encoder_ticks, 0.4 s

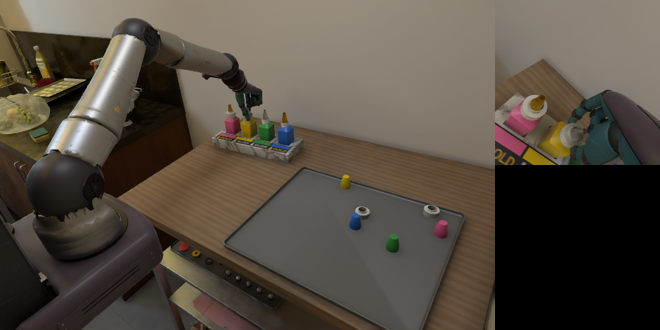R joints -24 64 -18 53 16 28 1, 772 204 120, -1 -2 -100, 99 15 -1, 14, tips 5 26 124, 26 64 126, 6 45 69, -10 42 62, -22 41 56. Torso joints 771. Base. Camera -98 -552 627, 63 57 -53, 62 -78 -11
1774,2778,1844,2654,2235,2370,2054,14,5,26,124,26,64,126,6,45,69,-10,42,62,-22,41,56,771,0,0,2048

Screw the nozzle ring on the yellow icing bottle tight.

1773,2778,1843,2654,2235,2371,2055,3,18,37,122,17,54,123,6,45,69,-10,42,62,-22,41,56,771,0,0,2048
